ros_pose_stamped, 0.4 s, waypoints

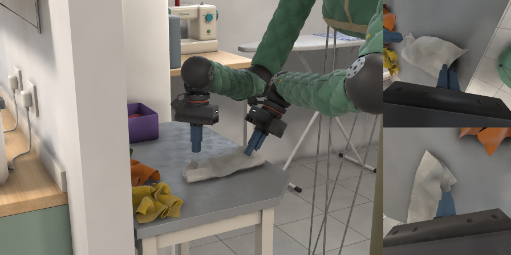R 628 70 60, 4 5 -100, 76 -65 0, 0. L 471 77 32, 52 9 -85, -84 -15 -53, 2. Base. Camera 1019 1443 560, -25 -92 -30, -96 27 -2
right_pose: {position: {x: 0.6276, y: 0.0697, z: 0.0604}, orientation: {x: -0.908, y: -0.417, z: -0.030, w: 0.014}}
right_gripper: {position: 0.0000}
left_pose: {position: {x: 0.4712, y: 0.0766, z: 0.0325}, orientation: {x: -0.737, y: 0.617, z: -0.179, w: 0.209}}
left_gripper: {position: 0.0024}
base: {forward: 0.0000, left: 0.0000, turn_left: 0.000}

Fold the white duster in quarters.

right_pose: {position: {x: 0.6361, y: 0.0818, z: 0.0318}, orientation: {x: -0.906, y: -0.421, z: -0.031, w: 0.014}}
left_pose: {position: {x: 0.4710, y: 0.0764, z: 0.0326}, orientation: {x: -0.737, y: 0.617, z: -0.179, w: 0.210}}
left_gripper: {position: 0.0000}
